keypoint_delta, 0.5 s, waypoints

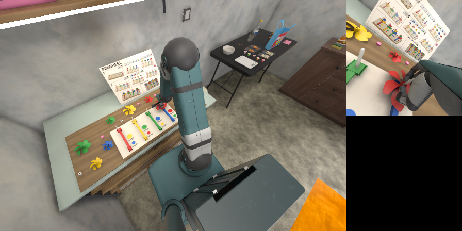R -97 700 558, 0 100 0, -37 0 93, 4, tips 18 33 106, 18 60 107, 7 45 63. Base. Camera 752, 0 84 55, 100 0 0

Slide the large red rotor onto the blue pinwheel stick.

R500498500502500495498500506t500496500i500504500m500500501 B500500500
